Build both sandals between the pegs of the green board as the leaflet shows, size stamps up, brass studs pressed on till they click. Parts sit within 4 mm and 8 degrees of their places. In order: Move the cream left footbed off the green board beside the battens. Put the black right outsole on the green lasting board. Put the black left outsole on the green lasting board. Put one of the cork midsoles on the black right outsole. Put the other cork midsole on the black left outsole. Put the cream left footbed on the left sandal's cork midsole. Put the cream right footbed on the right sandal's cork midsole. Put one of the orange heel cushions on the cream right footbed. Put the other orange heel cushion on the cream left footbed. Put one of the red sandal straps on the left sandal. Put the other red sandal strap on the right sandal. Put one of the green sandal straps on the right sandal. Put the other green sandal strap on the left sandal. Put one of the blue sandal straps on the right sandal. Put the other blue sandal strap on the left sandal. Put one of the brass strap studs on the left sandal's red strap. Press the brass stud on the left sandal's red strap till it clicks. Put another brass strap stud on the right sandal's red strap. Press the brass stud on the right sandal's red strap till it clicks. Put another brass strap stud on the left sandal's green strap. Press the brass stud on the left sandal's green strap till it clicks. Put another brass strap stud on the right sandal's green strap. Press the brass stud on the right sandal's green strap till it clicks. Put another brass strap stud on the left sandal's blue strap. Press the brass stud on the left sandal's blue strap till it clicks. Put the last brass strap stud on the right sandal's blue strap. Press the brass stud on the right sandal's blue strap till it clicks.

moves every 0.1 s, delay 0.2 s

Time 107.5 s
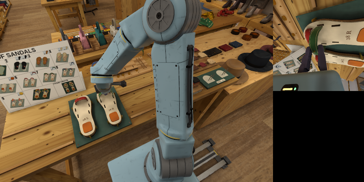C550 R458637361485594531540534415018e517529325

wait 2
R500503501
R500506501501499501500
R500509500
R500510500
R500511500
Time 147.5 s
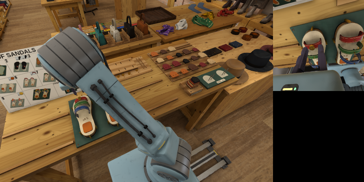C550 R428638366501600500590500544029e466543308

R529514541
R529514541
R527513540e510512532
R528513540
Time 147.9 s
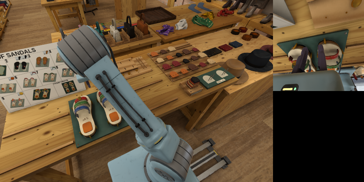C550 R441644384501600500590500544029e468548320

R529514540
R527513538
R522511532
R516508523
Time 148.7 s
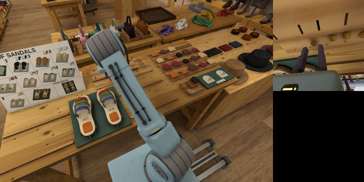C550 R459653410501600500590500544029e475559343

R500500500500501501500
hold
R500500500500500500500
hold
hold
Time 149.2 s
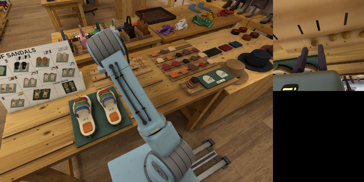C550 R459653410500600500590500543029e475559343

hold
R500506500
R500512499
R500514499
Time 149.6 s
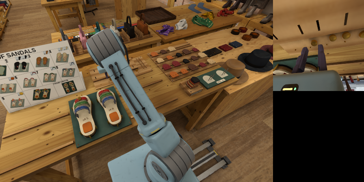C550 R459653410500600500590500543029e475559343

R500512500
R499508500
R498504499
R498501498
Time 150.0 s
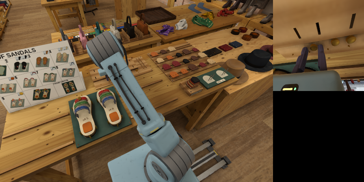C550 R459658410500600500590500543029e474562344

hold
hold
R500500500500500500471
hold
hold
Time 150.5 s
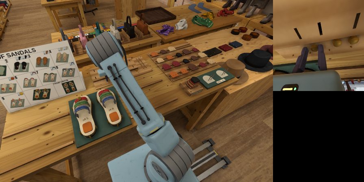C550 R458659409500600500590500543029e473562344

hold
hold
hold
R500498500
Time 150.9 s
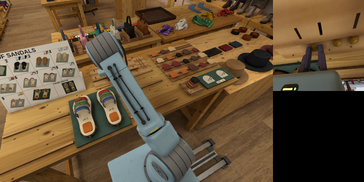C550 R458659409500600500590500543018e473562344

R500488496
R499478490
R498476476
R496478462
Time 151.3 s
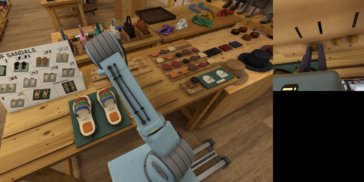C550 R458657409500600500590500543018e474561343

R495480455
R496482454
R496483454e508473466
R496482456
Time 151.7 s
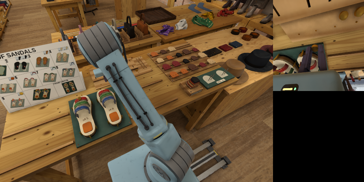C550 R457647394500600500590500543018e474549330

R497486464
R498491474
R499495487
R499498496
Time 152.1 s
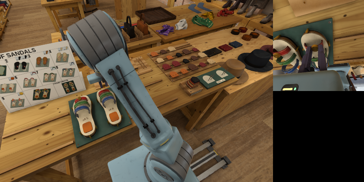C550 R455640376500600500590500543018e478538316

hold
hold
hold
hold
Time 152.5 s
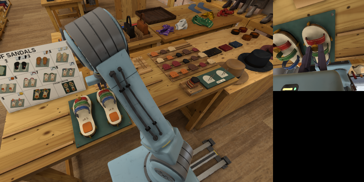C550 R455638372500600500590500543018e478536313

hold
R500505500501500499500
R499509500501500498500
R499509499
R500507500
R500506500
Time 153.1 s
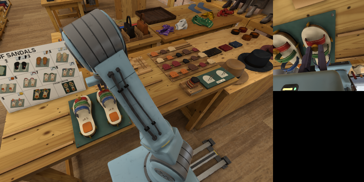C550 R454641372501600501590498543018e477538314

R500506500
hold
hold
hold
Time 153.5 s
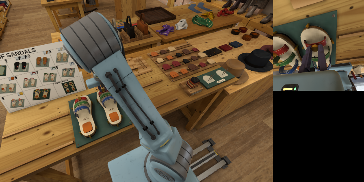C550 R454643372502600501590498543018e476539315

hold
R500501500500500500510
R500501500500500500508
hold
hold
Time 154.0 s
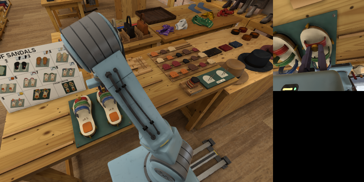C550 R454644372502600501590498543021e476539315

R500496500
R501489501
R497488499
R490494495500500501500
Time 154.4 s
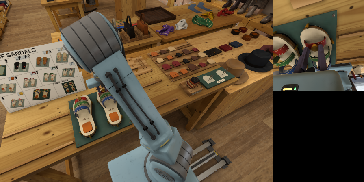C550 R455642372502600501590498543026e476539315

R489500495
R494504498499500501500
R499509500
R500515500
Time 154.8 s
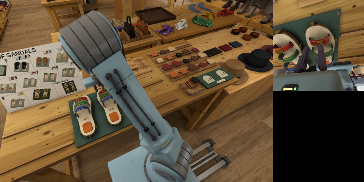C550 R451640371501600500590499543026e476538313

R501517499
R501517499
hold
hold
